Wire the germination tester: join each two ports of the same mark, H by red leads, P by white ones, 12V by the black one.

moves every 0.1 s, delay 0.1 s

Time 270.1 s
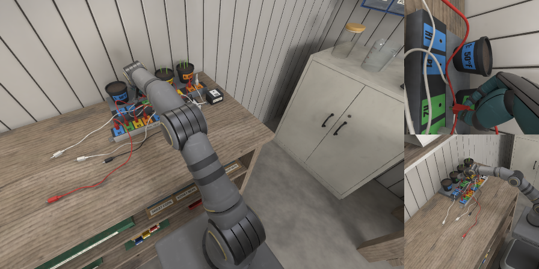C549 R434620417527584546414501550001t514529604i515548605m505538552e489572320 E470549

hold
hold
hold
hold
R500500499495500498500
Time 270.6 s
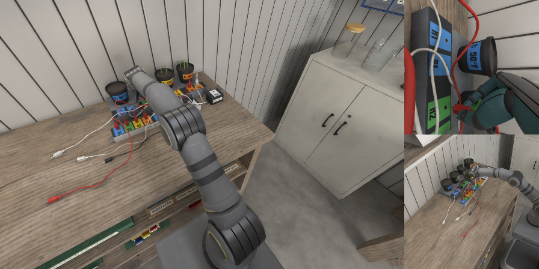C549 R434622417527584547413500550001t514529604i515548605m505538552e488573320 E470549

R500502498490500496500
R500506502490500496500
R500509506
R500508506
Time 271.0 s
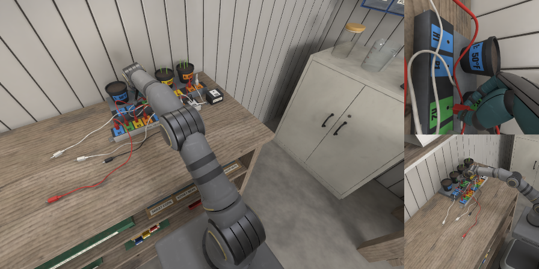C549 R434623417530586541414506550001t514529604i515548605m505538552e488576322 E470549

R501506504t501520492i503480491
R501504501
R501504500
hold
